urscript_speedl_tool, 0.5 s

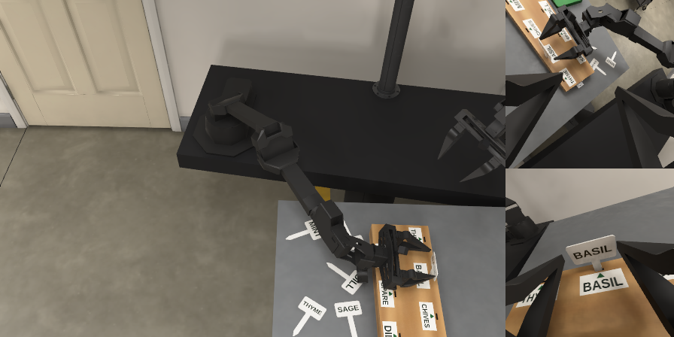R 354 1092 597, 96 29 -7, -7 -1 -100, 66. L 404 916 737, -61 76 -24, -58 -22 78, 66. Camera 2039, -3 78 63, 100 4 0

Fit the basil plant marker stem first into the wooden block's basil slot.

speedl(in_tool([0.074, 0.013, -0.139, -0.01, 0.01, 0.00]), a=5) # right
rq_move(0) # right
speedl(in_tool([0.000, 0.000, 0.000, 0.00, 0.00, 0.00]), a=5) # left
rq_move(0) # left
